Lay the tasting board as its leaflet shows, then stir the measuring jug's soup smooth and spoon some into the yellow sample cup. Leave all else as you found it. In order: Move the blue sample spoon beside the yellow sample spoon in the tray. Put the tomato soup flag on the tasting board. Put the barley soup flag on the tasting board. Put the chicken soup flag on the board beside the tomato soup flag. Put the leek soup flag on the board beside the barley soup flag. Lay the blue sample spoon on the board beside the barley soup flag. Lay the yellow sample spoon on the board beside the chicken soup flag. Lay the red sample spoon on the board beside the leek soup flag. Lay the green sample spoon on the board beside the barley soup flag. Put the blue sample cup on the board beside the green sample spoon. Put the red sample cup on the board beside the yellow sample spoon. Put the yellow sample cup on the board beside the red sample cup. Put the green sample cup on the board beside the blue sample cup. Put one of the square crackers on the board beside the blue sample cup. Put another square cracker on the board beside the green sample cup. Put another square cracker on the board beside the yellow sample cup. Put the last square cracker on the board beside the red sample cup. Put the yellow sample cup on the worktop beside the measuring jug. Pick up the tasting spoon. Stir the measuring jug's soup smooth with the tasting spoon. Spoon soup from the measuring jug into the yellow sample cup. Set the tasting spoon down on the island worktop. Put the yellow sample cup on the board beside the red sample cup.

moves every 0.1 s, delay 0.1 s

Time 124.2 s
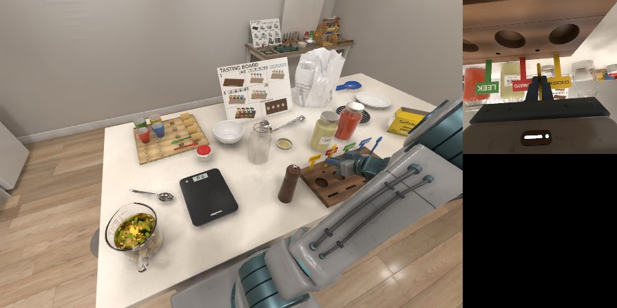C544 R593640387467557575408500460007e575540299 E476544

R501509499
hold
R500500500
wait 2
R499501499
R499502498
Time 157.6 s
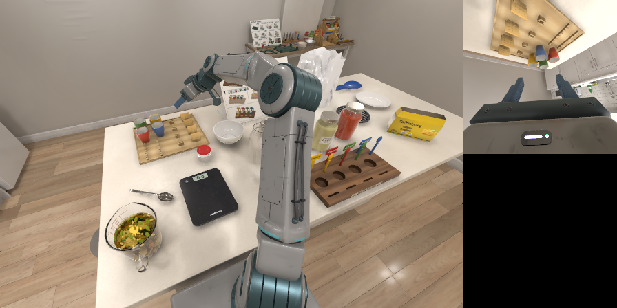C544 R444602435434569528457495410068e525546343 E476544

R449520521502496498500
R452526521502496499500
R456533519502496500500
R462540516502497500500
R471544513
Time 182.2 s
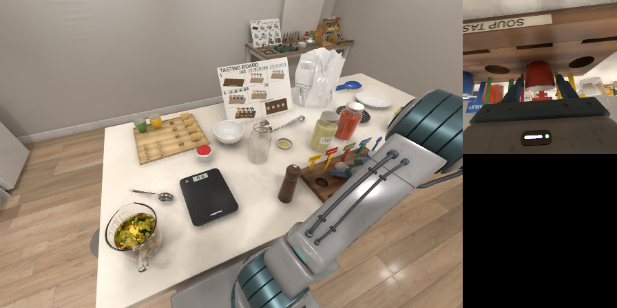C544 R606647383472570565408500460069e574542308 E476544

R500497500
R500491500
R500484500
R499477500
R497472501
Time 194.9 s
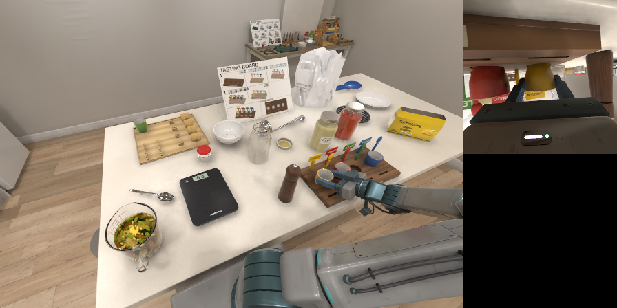C544 R586645374443542571422500437058e596556277 E476544

hold
hold
R500499500
R500494500
R500487500
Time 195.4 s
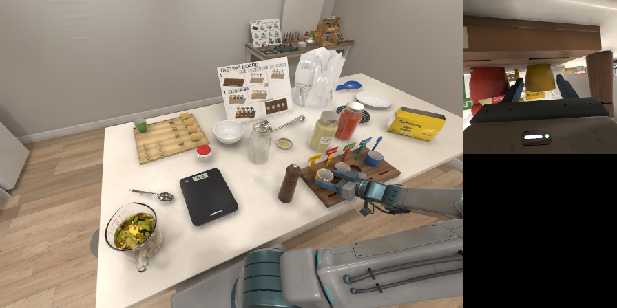C544 R586645374443542571422500437069e596557277 E476544

R499480500
R499475500
R497469501e482480496
R493464503e478477497
R485461506498500500500e470472502
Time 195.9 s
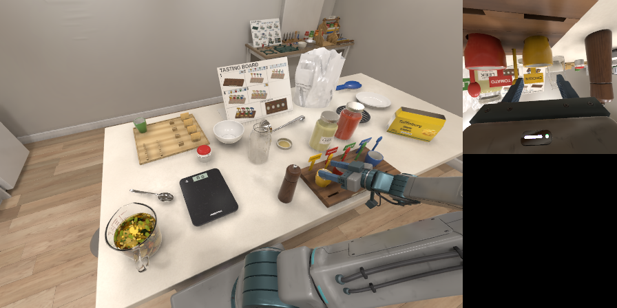C544 R584630375443542571422500437069e586546276 E476544

R476459511496500500500e463469506
R465463515494500499500e458468511
R458469517492500499500e456471514
R453476520491499499500
R449482521492500499500
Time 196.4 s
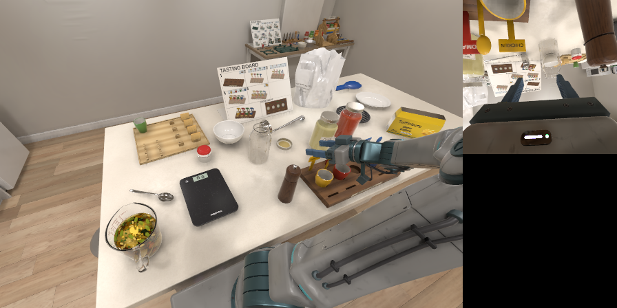C544 R568613381444551566422494438069e568532280 E476544

R447488522492500498500
R447491522493500497500
R447494523494500497500
R447497523494501497500
R446499523495501497500e483497511
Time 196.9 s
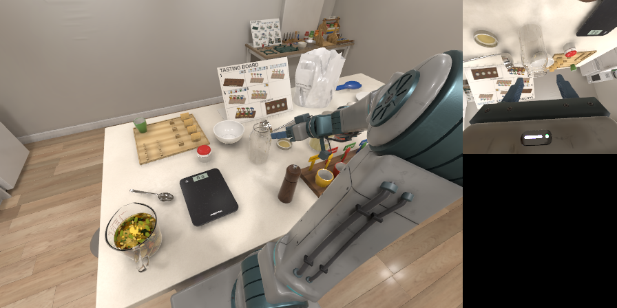C544 R539608393447562558421489439069e548524289 E476544

R446500523496501497500e489499512
R447501523497501496500e491500515
R447502523497501496500
R447504523498501496500
R447504523499501497500
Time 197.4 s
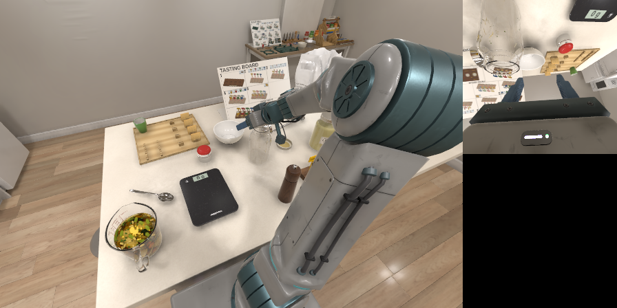C544 R509609406452569554420490441069e541524297 E476544

R446505524499501497500
R446506524500501497500
R447507524501501497500
R448507524502501497500
R447507524503501497500
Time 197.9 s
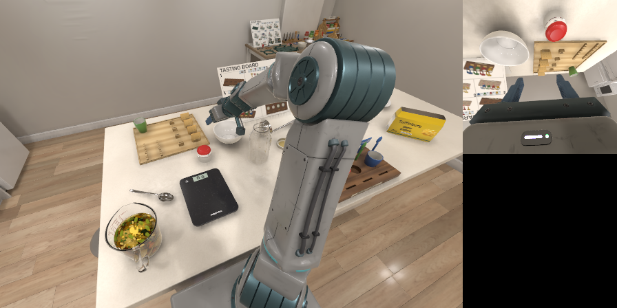C544 R480612418457572555418494443069e533527312 E476544

R447508524503501498500
R447508524504500499500
R447508525505500499500
R447509525505500500500
R447509524505500501500
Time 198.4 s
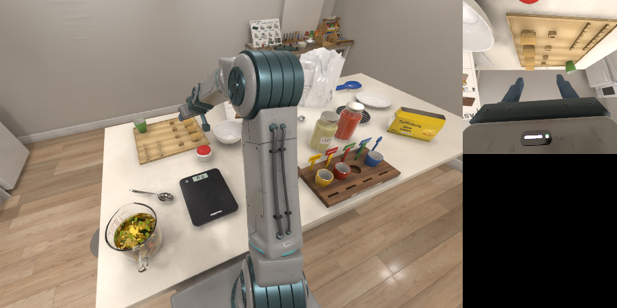C544 R450616431458569559418500442069e512533326 E476544

R448510525506499502500
R447511525507499502500
R447512525507499503500
R447511525508498505500
R448512525508497506500
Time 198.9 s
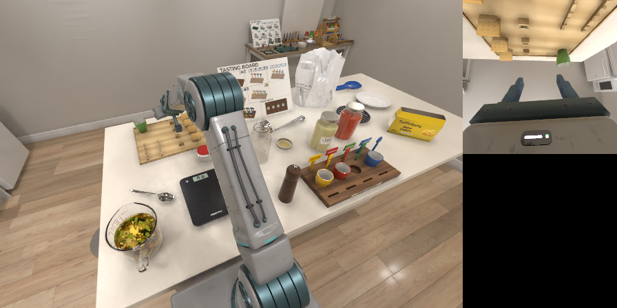C544 R420621444454560565419502441069e491546337 E476544

R448514525508496506500
R448516524507496507500
R451518523506497507500
R457520521505497505500
R463521518504498503500
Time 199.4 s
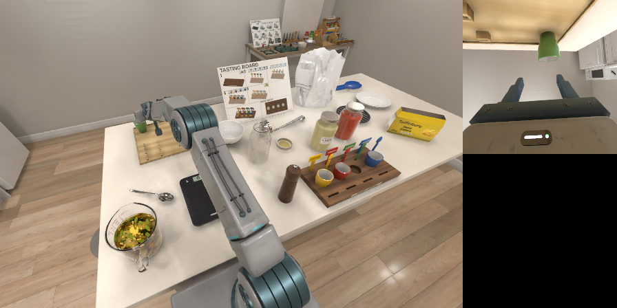C544 R391629455443545568423500436069e477569349 E476544

R474519514
R484515509501500501500
R494508505
hold
hold
